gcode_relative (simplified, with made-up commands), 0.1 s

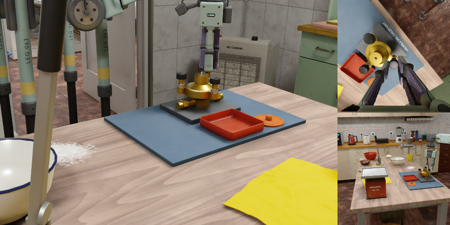R 656 96 117, 0 0 -100, -67 74 0, 21. Camera 1341 -631 371, -70 61 -36, 65 76 2

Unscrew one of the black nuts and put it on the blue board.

G91 G1 X0.0 Y0.0 Z0.4 A0.0 B0.0 C2.9 S16.6
